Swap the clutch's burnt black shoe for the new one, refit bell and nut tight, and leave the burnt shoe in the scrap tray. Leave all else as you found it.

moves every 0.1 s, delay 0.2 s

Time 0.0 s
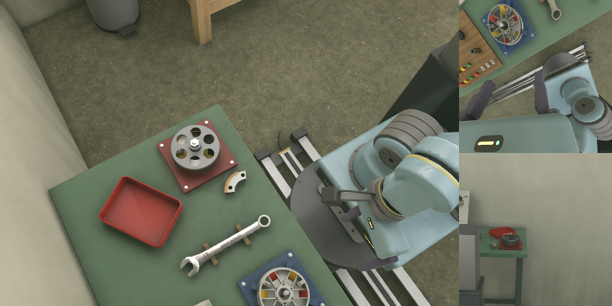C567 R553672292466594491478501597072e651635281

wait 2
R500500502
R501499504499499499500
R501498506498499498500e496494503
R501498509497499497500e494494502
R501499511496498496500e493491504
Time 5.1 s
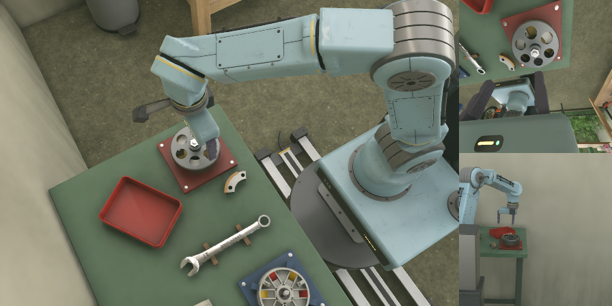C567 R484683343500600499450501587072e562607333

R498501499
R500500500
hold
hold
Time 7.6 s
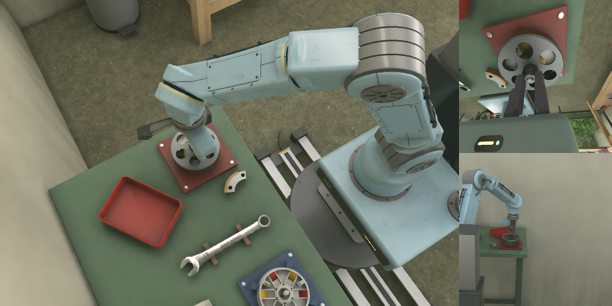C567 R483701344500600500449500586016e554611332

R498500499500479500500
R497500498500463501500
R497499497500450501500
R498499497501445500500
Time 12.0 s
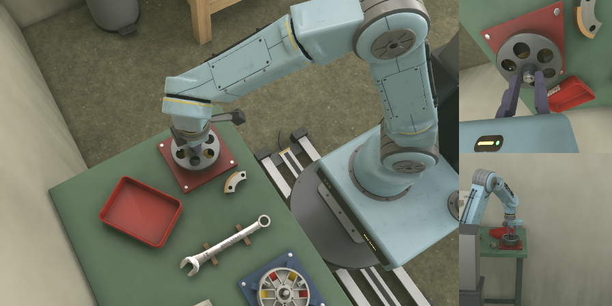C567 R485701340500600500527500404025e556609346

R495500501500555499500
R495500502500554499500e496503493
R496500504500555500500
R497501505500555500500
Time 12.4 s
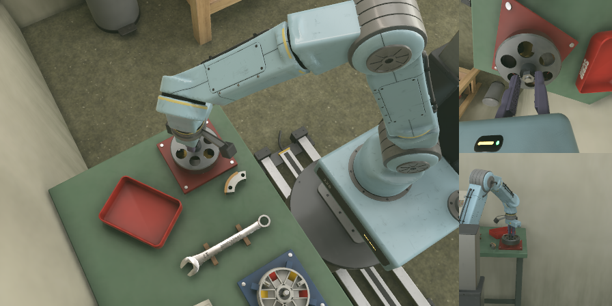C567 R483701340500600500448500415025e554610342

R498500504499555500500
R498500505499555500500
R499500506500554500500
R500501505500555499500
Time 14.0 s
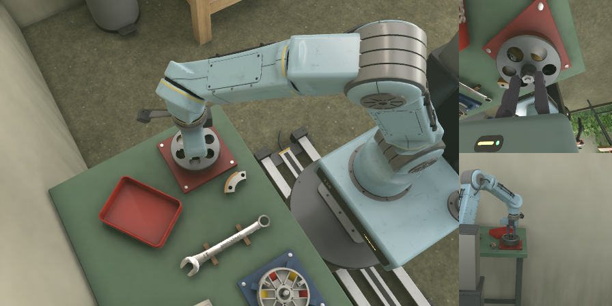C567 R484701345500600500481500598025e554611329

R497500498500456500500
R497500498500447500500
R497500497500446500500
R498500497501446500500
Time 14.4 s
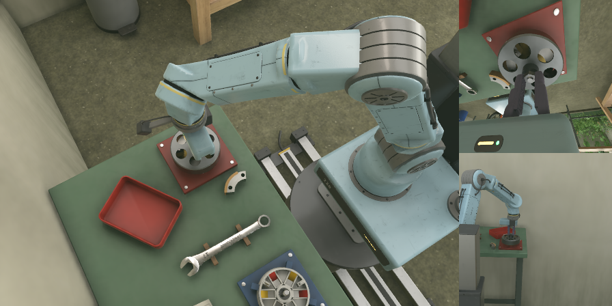C567 R483701344500600500440500580016e554611332

R498500497500446501500
R499500497500446500500
R500500497501446500500
R500500497501445501500
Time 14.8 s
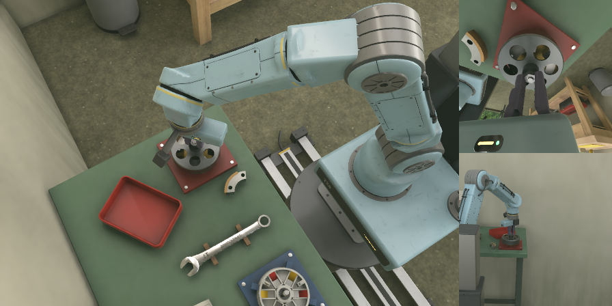C567 R482701343500600499400500510016e554610337

R501500497500446501500
R502500497500446500500
R502500498500445501500e502499513
R503500499500445501500
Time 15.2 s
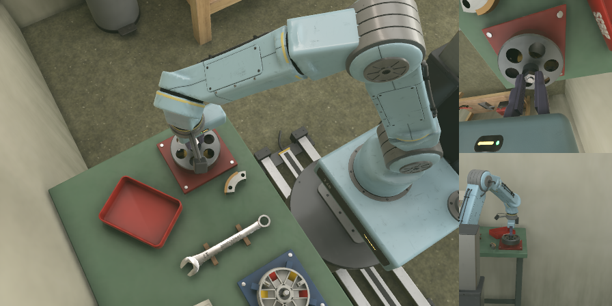C567 R483701341500600500426500433016e555610341

R503500499500445501500
R503500500501447501500
R503500501501448501500
R503500501500447500500
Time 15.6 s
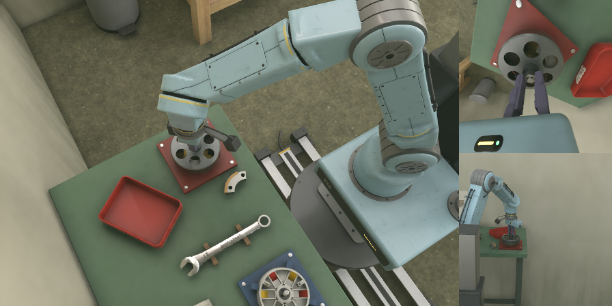C567 R484701340500600500499500400016e556609346

R502500502500448500500
R502500503500448500500
R501500503500448501500
R501500503500449501500e501501515
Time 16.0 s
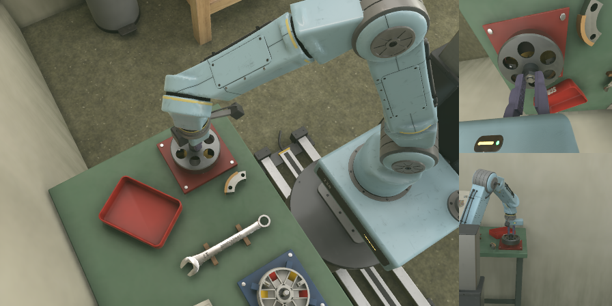C567 R486701341500600500572500430016e556609350

R500500504500447501500
R500500504500448500500
R499500504500447500500
R498500503500448501500
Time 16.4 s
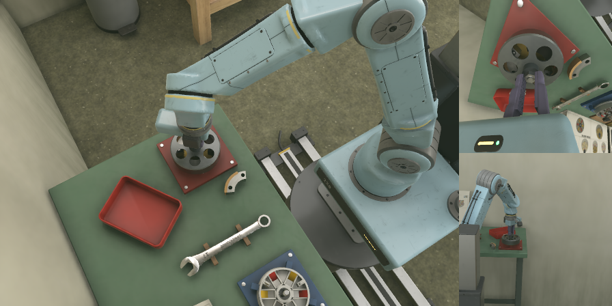C567 R486700342500600500600500502016e557610356

R498500503500456501500
R499500502500476500500
hold
hold
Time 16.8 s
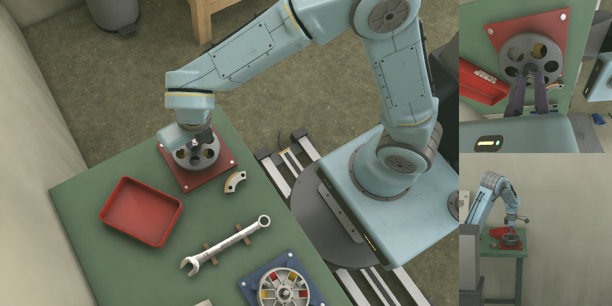C567 R486700344500600500576500565016e556611360

R501500501500500500510
R502500502500504500509
R503500500500523500500
R503500496500542500500
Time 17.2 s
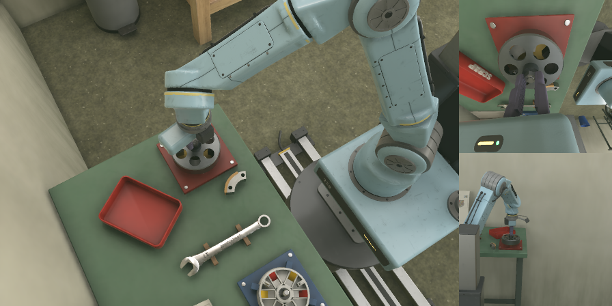C567 R486700344500600500575500566021e556611360

R502500495500550500500
R501500495500551500500
R500500495500551500500
R499500495500553500500
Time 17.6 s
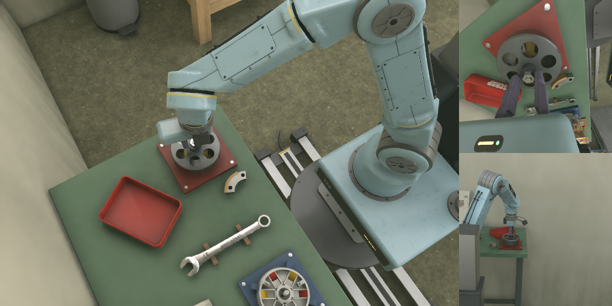C567 R487700343500600500599500510025e557609355

R498500495500552500500
R497500495500552500500
R496500496500552500500
R496500498500552500500
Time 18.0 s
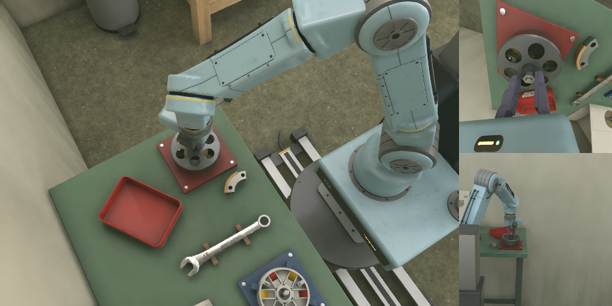C567 R486701341500600500577500436025e557609349

R495500498499552500500e496501494
R495500499499553500500
R495500500500555499500
R495500501500555499500
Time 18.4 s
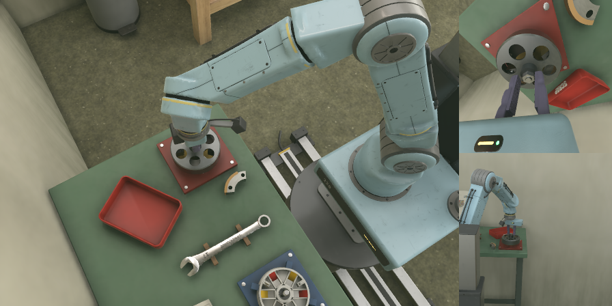C567 R485700340499600500518500402025e556609346

R495500503500553500500
R496500504500555500500
R496500503500555500500
R497501504500555500500
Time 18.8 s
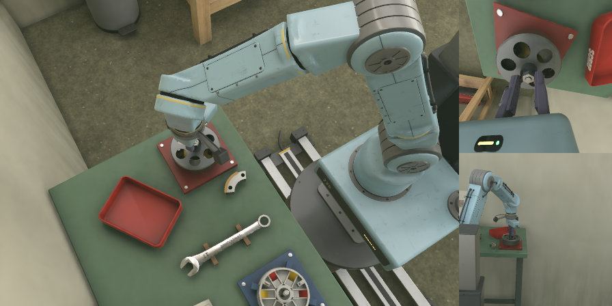C567 R482700340500600500432500426025e554610341

R499501505499555500500
R500500506499554500500
R501499506500554500500
R501500504500554499500
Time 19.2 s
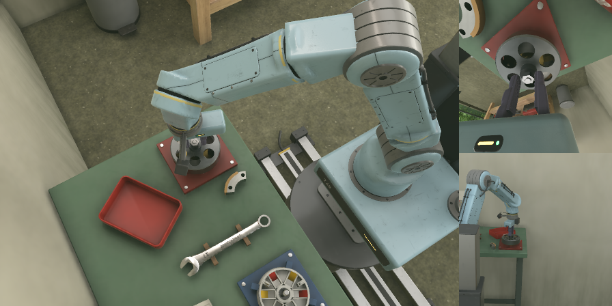C567 R482701342500600500400500502025e553610336

R503500504499555500500e501501493
R503500504500554500500
R505500504500555500500
R504501501500546500500
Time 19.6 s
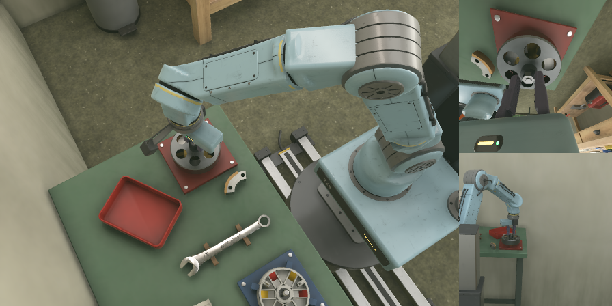C567 R482700345500600500433500575025e554611332

R503500501500525500500
hold
hold
R500500499500500500475
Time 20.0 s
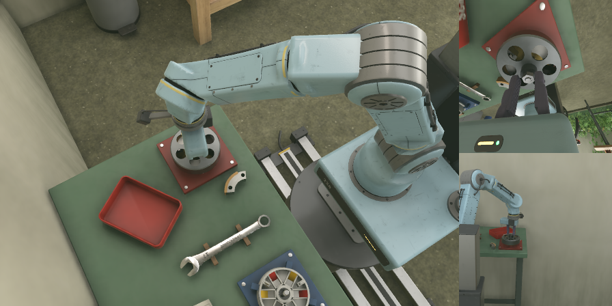C567 R484700345500600500481500598025e554611329

R500500498500496500500
R499500497500477500500
R497500499500456500500
R497500498500447500500
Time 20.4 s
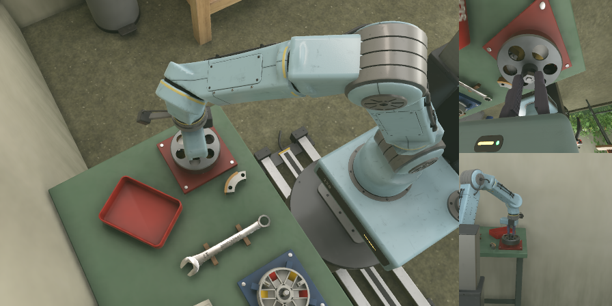C567 R484700344500600500474500597017e554611330

R497500498500445501500
R498500497500446501500
R498500497500445500500
R499500497501446500500
